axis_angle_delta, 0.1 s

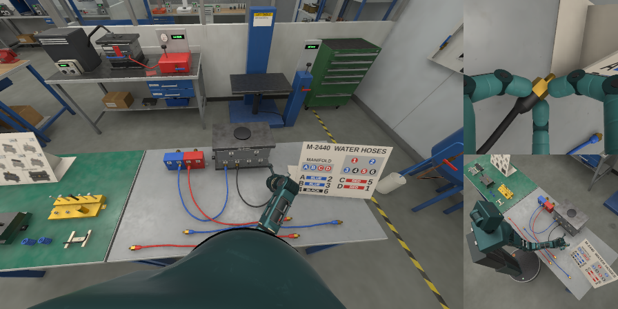R 553 -162 75, 50 -40 -77, -21 -92 34, 19, tips 0 -19 136, 15 9 136, -14 8 136. Base. Camera 104 16 819, 61 14 -78, 22 -98 0

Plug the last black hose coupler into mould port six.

position: 2.6 3.4 0.0; rotation: -0.06 -0.02 1.00 15.5; gripper: 0.4; thumb: 0.0 0.7 -0.5; index: -1.0 -0.6 -0.7; middle: 1.1 -0.6 -0.8
base: 0.0 0.0 0.0
